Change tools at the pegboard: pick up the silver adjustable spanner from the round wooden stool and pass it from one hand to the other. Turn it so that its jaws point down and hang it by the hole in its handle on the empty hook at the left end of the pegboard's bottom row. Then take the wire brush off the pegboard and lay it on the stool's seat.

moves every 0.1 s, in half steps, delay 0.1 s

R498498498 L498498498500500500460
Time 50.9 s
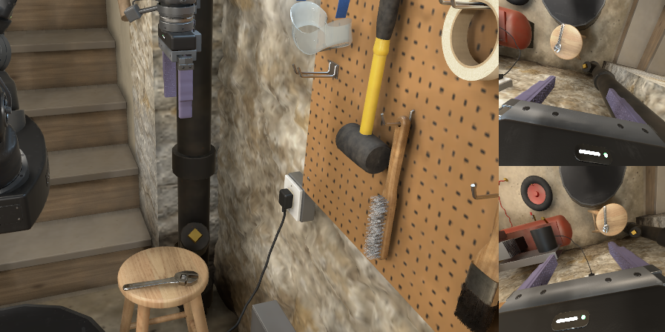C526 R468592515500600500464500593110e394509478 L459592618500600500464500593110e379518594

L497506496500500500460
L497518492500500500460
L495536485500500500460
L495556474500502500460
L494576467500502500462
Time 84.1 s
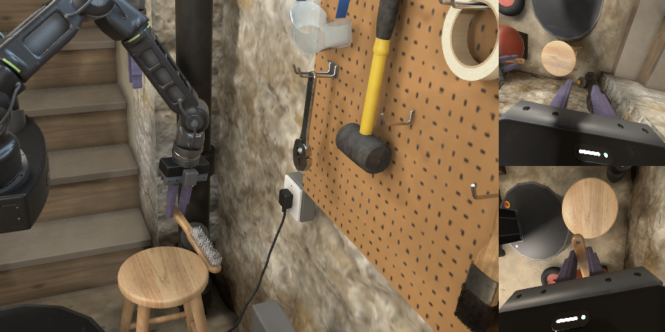C526 R460678549483599502583513555022e423543532 L428615613500600499465501594041e351515606

R442568551500466490500e477538541
R442568553501466492500e475542541
R444568551503464491500
R444568551502464489500
R444568553502466489500
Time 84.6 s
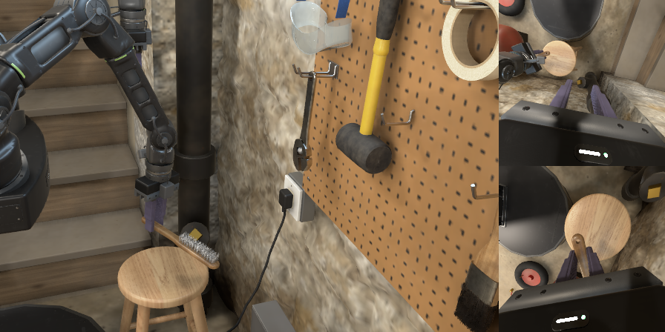C526 R443700565492600499557505582022e414557546 L428615613500600499465501594041e350515606

R442568553502466489500
R444566551502466489500
R449558546501470492500
R458548538501474494500
R470534528503482493500
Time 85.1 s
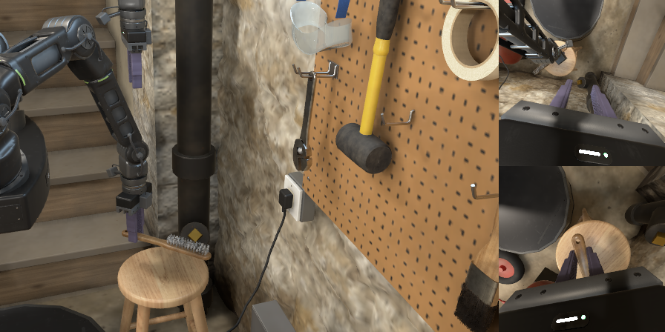C526 R430717578499600498532502595022e405570554 L428615613500600499465501594041e351515606

R483520517503488495500
R491508508
hold
hold
R502498498500500498500
hold
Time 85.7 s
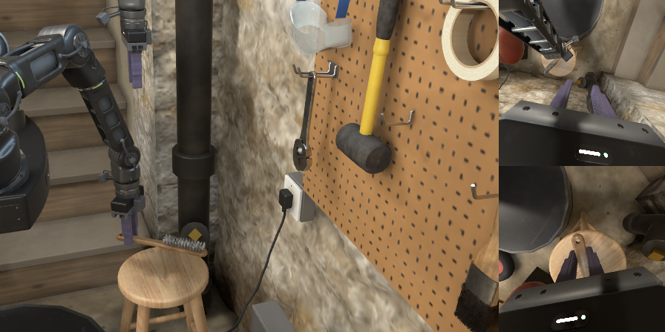C526 R426721582502600500525500597022e401576556 L428615613500600499465501594041e351515606

R500500498
R500506498
R500514498500500498500
R500528498
R502542498
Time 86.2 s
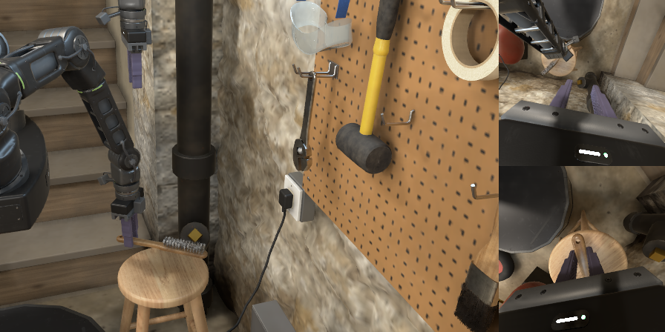C526 R426723582502600499525500597022e400578557 L428615613500600499465501594041e351515606

R502548498500502498500
R500546498
R500538500
R500532500
R500526498
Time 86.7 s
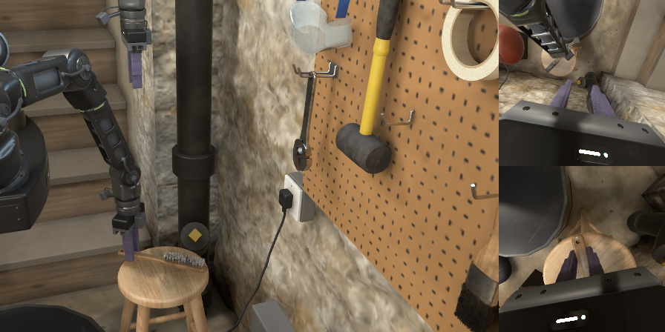C526 R427735581503600498525501597022e401590557 L428615613500600499465501594041e351515606

R500520498
R500514498
R500508500
hold
hold
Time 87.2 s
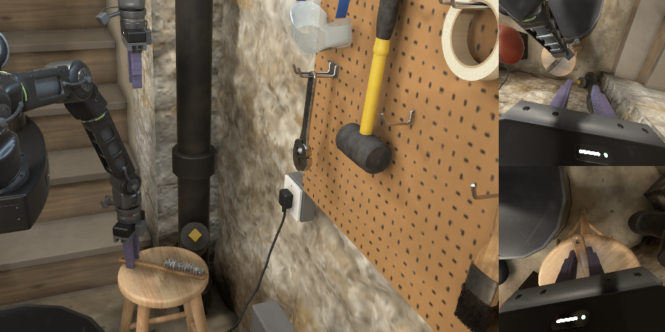C526 R427741581503600499525501597022e401596556 L428615613500600499465501594041e351515606

hold
hold
hold
R502498498
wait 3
R500498498500500500525
hold
hold
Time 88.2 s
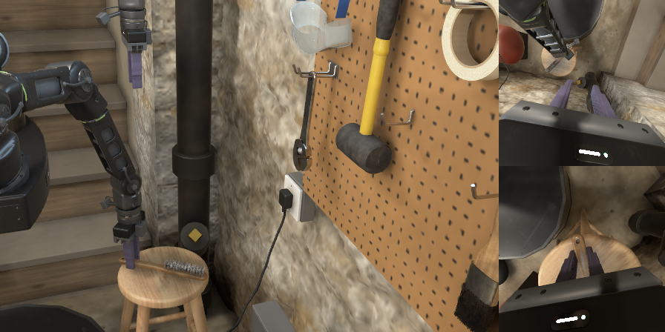C526 R427741581502600499525501597022e401596556 L428615613500600499465501594041e351515606

hold
hold
hold
hold
hold
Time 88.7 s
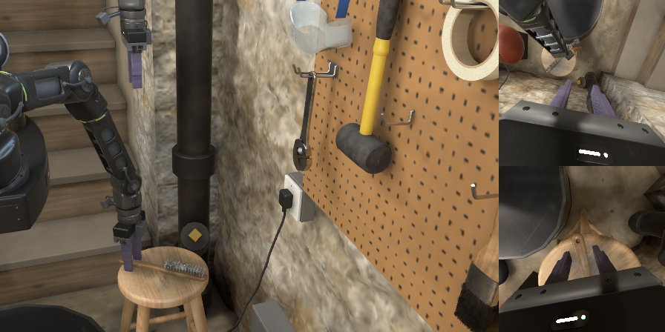C526 R427741581503600499525501597047e401596556 L428615613500600499465501594041e351515606

R500496498
R498488498
R498474498
R500458498
R503442495
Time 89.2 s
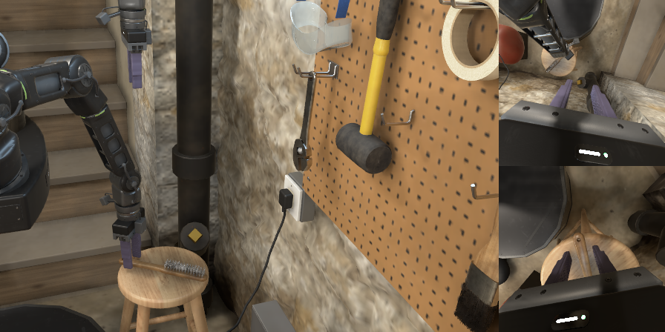C526 R427736581503600499525500597047e401590557 L428615613500600499465501594041e351515606

R503426491
R504414489 L500498498502500500500
R503408485
R503412485
R505426485
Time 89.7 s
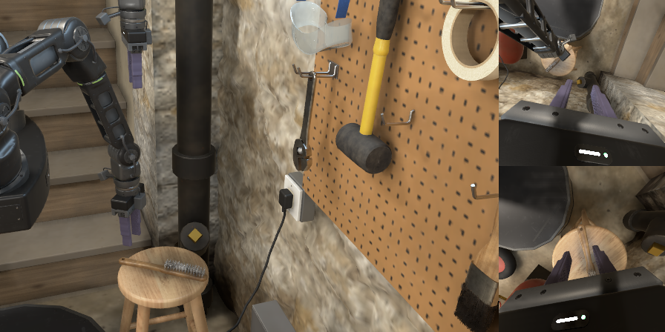C526 R428713578503600499525500597047e401567555 L428615613500600500465500594041e351515606

R504444487
R503462491
R501478496
R500490498
hold
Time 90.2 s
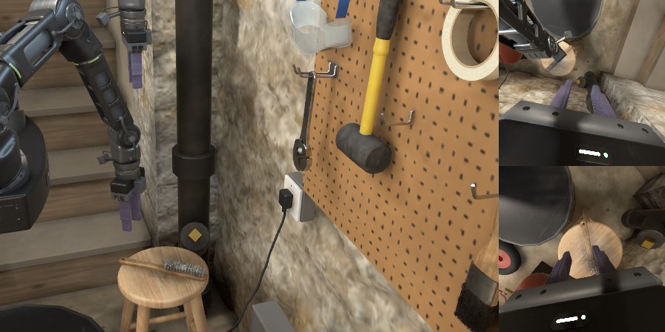C526 R429704577503600499525500597047e400559552 L428615613500600500465500594041e351515606

hold
hold
hold
hold
hold
